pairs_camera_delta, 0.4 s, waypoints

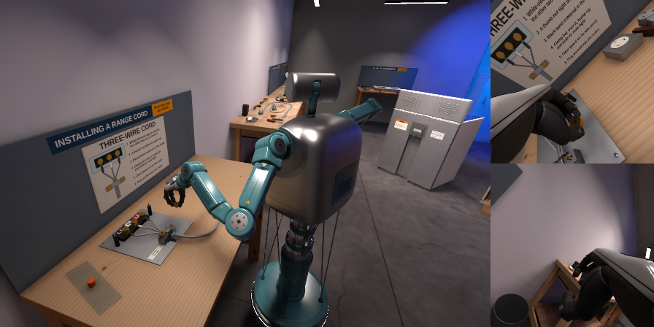R 417 -147 1656, -47 46 75, -37 -88 30, 18, tips 17 23 106, 17 70 108, 6 44 75. L -299 174 1014, -4 89 46, 94 18 -28, 16, tips 15 -30 124, 24 -62 126, 6 -61 125. Base. Camera 723, 4 -89 -45

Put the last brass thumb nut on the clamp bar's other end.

R: position x=+0 y=+0 z=+0 rotation rx=+0.0 ry=+0.0 rz=+0.0 grip=+1 thumb thumb_x=+0 thumb_y=+0 thumb_z=+0 index index_x=+0 index_y=+0 index_z=+0 middle middle_x=+0 middle_y=+0 middle_z=+0 | L: position x=-12 y=+41 z=-54 rotation rx=-0.3 ry=-12.4 rz=-6.7 grip=-15 thumb thumb_x=+2 thumb_y=-16 thumb_z=-5 index index_x=-1 index_y=+9 index_z=-3 middle middle_x=+0 middle_y=+6 middle_z=-2 | base forward=+0 left=+0 turn_left=+0.0
